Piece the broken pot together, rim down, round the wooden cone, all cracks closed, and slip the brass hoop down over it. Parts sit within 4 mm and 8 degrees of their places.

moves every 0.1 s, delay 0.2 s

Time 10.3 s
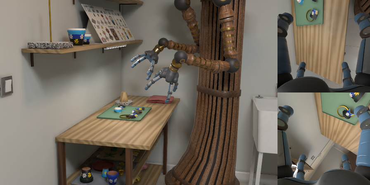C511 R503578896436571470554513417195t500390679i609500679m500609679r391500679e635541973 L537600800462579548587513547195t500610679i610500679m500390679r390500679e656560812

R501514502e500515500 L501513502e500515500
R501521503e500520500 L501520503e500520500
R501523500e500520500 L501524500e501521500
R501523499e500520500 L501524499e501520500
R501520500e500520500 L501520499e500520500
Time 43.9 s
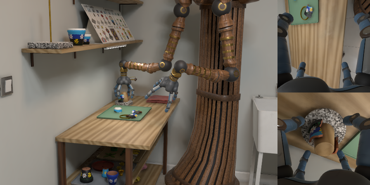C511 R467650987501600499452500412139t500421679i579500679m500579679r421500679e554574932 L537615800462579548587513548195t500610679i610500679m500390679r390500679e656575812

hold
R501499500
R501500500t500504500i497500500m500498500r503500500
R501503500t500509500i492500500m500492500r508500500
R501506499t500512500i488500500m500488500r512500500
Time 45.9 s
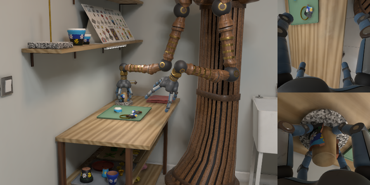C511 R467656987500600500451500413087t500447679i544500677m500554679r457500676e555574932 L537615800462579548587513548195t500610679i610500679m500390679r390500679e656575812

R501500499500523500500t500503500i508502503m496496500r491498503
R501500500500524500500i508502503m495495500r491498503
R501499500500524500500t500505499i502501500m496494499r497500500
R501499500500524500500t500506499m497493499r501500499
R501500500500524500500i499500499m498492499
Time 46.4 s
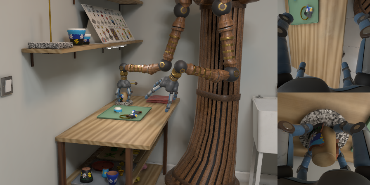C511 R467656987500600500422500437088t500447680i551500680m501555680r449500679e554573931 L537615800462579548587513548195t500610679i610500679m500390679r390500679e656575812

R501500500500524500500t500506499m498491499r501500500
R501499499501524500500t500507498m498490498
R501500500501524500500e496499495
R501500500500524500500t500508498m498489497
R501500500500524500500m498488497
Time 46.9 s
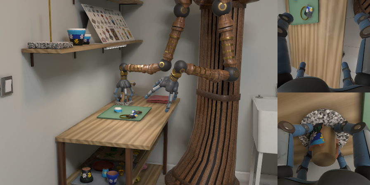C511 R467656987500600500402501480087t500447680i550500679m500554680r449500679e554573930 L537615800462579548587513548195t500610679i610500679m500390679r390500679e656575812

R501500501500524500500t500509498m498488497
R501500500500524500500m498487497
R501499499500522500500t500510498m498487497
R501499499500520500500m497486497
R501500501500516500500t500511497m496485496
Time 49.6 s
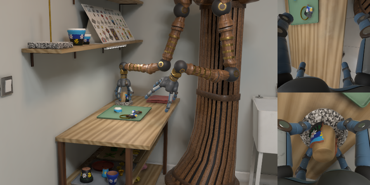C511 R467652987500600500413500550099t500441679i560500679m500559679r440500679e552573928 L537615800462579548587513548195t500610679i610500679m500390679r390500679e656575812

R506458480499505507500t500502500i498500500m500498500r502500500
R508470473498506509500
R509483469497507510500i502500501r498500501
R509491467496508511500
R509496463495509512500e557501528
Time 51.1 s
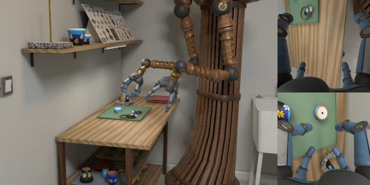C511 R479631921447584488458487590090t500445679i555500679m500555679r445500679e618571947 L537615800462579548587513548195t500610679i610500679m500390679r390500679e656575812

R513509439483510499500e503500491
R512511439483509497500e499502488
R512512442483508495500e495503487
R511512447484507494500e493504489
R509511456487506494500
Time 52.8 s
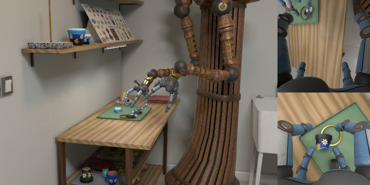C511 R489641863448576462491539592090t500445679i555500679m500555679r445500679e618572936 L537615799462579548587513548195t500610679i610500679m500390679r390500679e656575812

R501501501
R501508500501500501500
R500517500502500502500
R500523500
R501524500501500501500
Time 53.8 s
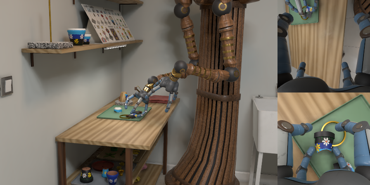C511 R489654862446576464490536593090t500445679i555500679m500555679r445500679e616573935 L537615799462579548587513548195t500610679i610500679m500390679r390500679e656575812

R501500502t500503500i497500500m500497500r503500500
Rt500509500i492500500m500491500r509500500
R501501502t500512500i488500500m500488500r512500500
R502501502t500512500i488500500m500488500r512500500
Rt500512500i488500500m500487500r513500500
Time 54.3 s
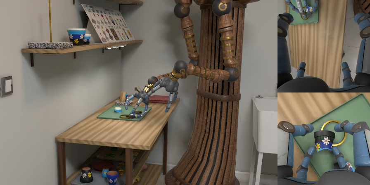C511 R489655863446576464490536593079t500451679i550500679m500550679r451500679e616573935 L537615799462579548587513548195t500610679i610500679m500390679r390500679e656575812

R502500501t500502499i497500499m499496498r505501498
R501501502t500504498i493500498m499491497r509501497
R501501502t500503498i495500497
R502501502i495500498
hold
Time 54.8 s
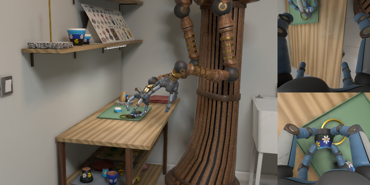C511 R490656864446576464490536593059t500463678i537500678m502541679r460497679e616573935 L537615799462579548587513548195t500610679i610500679m500390679r390500679e656575812

R502500502i499500500
hold
R501501502
R501500502
R501495501
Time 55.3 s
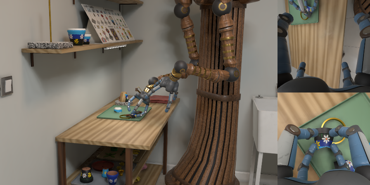C511 R490656864446576464490536593054t500466677i534500676m504539679r461496678e617573936 L537615799462579548587513548195t500610679i610500679m500390679r390500679e656575812

R501490501r506504498
R501482501
R501476501
R501477500
R500481500
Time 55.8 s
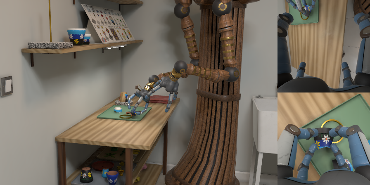C511 R491650864446576464490536593054t500466677i534500676m504539679r461496678e619572936 L537615799462579548587513548195t500610679i610500679m500390679r390500679e656575812

R500489501
hold
hold
hold
hold
hold
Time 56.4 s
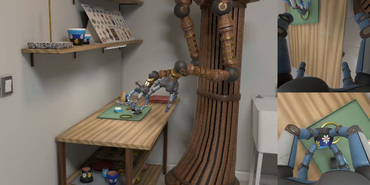C511 R491644864446576464490536593054t500466677i534500676m504539679r461496678e620572936 L537615799462579548587513548195t500610679i610500679m500390679r390500679e656576812

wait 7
R497496508502500498500
R494492518505499496500
R489489531510498492500
R484486543514498489500
R479484553517498487500
R476485559520498484500
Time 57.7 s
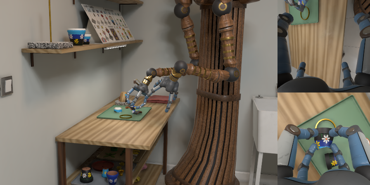C511 R488641872452582470490529595054t500466677i534500676m504539679r461496678e617573936 L537615799462579548587513548195t500610679i610500679m500390679r390500679e656575812

R475486562520498483500
R476489562520498483500
R476492563520497482500
R476494563520497481500
R476497562520497481500
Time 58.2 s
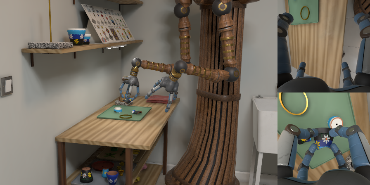C511 R477635905478597500489497599054t500466677i534500676m504539679r461496678e593577931 L537615799462579548587513548195t500610679i610500679m500390679r390500679e656575812

R476500562520497482500
R476503563520498482500
R477505561519498482500
R479507556517498483500
R482507548514498485500
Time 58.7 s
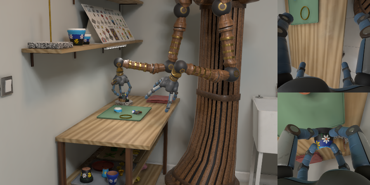C511 R464635941511593535477468592054t500466677i534500676m504539679r461496678e560575927 L537615800462579548587513548195t500610679i610500679m500390679r390500679e657575812

R487505535511498489500
R492503523507498494500
R497501511504499498500
hold
R502499500
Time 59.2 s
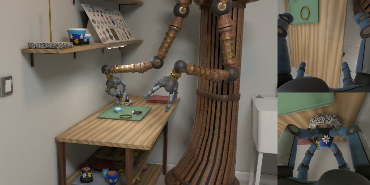C511 R456638964531578554465456583054t500466677i534500676m504539678r461496678e537567928 L537615800462579548587513548195t500610679i610500679m500390679r390500679e657575812

hold
hold
hold
R501499499
hold
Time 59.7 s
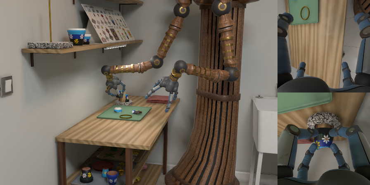C511 R456639966532577556464455582054t500466677i534500676m504539678r461496678e537567928 L537615800462579548587513548195t500610679i610500679m500390679r390500679e657575812

hold
hold
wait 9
R503507502501499499500
R505516505
R506519508502499499500
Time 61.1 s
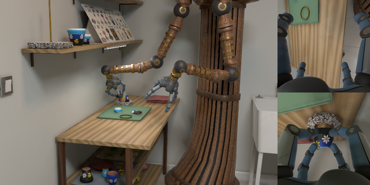C511 R456639966531576556464455582054t500466677i534500676m504539678r461496678e537567928 L537615800462579548587513548195t500610679i610500679m500390679r390500679e657575812

R506518510
R506514510501499500500
R506509510
R506505509
R505502507
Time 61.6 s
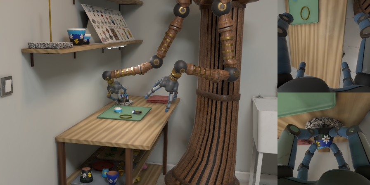C511 R459649971532574559462453580054t500466677i534500676m504539678r461496678e536567929 L537615800462579548587513548195t500610679i610500679m500390679r390500679e657575812

R503500504
hold
hold
hold
hold
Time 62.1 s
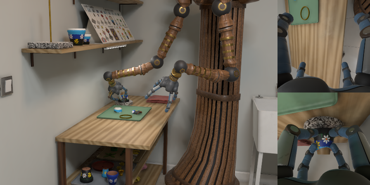C511 R460650973532574559462453580054t500466677i534500676m504539678r461496678e537567930 L537615800462579548587513548195t500610679i610500679m500390679r390500679e657575812

R501500498t500498500i502500500m496496498r504504498
R500501497t500492501i508500501m496503499r497504499
R500502497t500486502i515500502m497509500r490504500
R500502498t500486502i515500503m497510501r489503501
Ri510500502m499509501r490502501
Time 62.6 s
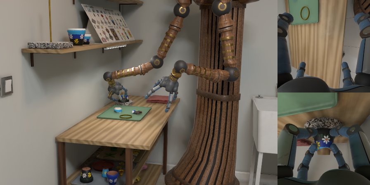C511 R460651973532574559462453580061t500461677i538500677m502541678r459498678e537567929 L537615800462579548587513548195t500610679i610500679m500390679r390500679e657575812

Rm500505500r495501500
Rt500499500m500502500
hold
hold
hold
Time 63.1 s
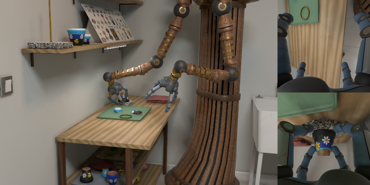C511 R459651972532574559462453580082t500449679i550500679m500551679r449500678e536567929 L537615800462579548587513548195t500610679i610500679m500390679r390500679e657575812

R499494495t500494500i506500500m500505500r495500501
R497486491t500492500i509500500m500508500r492500501
R496474489t500493500
R499467487498499498500
R507471478490495493500
R515480471483491488500
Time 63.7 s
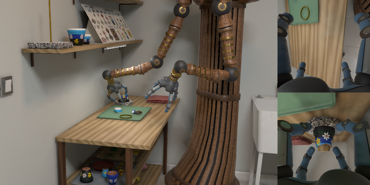C511 R458645969532574559462453580096t500442679i558500679m500557679r442500679e537567928 L537615800462579548587513548195t500610679i610500679m500390679r390500679e657575812

R516487472482491488500
R514492476484492489500
R510495482488494492500e498499494
R507497487492496495500e498498488
R507497489493497495500e498498482
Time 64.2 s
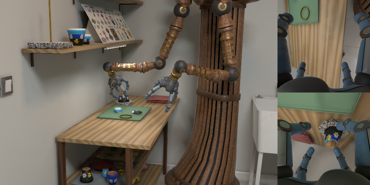C511 R464635955537582543444483581098t500441679i559500679m500559679r441500679e542569927 L537615800462579548587513548195t500610679i610500679m500390679r390500679e657575812

R507497489492496495500e497498478
R507497487492496496500e498497476
R508497487492496496500e499496475
R509498487491495496500e498495474
R510498485490494495500e497494472
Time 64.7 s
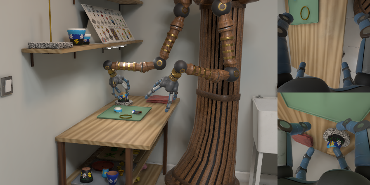C511 R467634947542585533437501578098t500441679i559500679m500559679r441500679e542569917 L537615800462579548587513548195t500610679i610500679m500390679r390500679e657575812

R511498482488493494500e496492470
R512498479486493494500e495490468
R515498475483491494500e494487464
R517499471480489493500e492483461
R519500468477488493500e490481462
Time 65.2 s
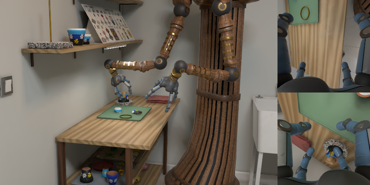C511 R473633938546587519429524566098t500441679i559500679m500559679r441500679e542566902 L537615800462579548587513548195t500610679i610500679m500390679r390500679e657575812

R520502466475487494500e488479464
R520503465474487495500e488479468
R519504465474487496500e487479474
R519506465474487497500e486481480
R519508465473488498500e486483484
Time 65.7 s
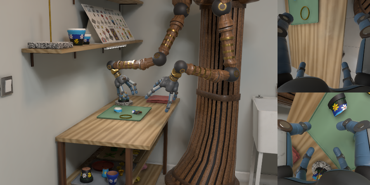C511 R484634918554584491421554529098t500441679i559500679m500559679r441500679e539556882 L537615799462579548587513548195t500610679i610500679m500390679r390500679e657575812

R518509467474489499500e485484488
R516509470476490500500e484484492
R512508477480493501500e484486495
R508506485487496501500e485489497
R505502493493498500500e490492499
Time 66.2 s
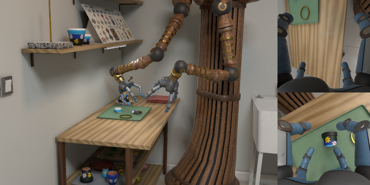C511 R495639898561571466421558481098t500441679i559500679m500559679r441500679e533547872 L537615799462579548587513548195t500610679i610500679m500390679r390500679e657575812

hold
R501500501
R500500501
hold
R500506501e494498502
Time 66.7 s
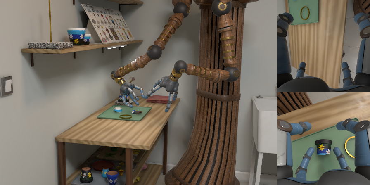C511 R497641893562567459422555470098t500441679i559500679m500559679r441500679e529544871 L537615799462579548587513548195t500610679i610500679m500390679r390500679e657575812

R500516502e487495506
R499522502e482493510
R499525501e483495513
R500522501501500501500e490501512
R501515501
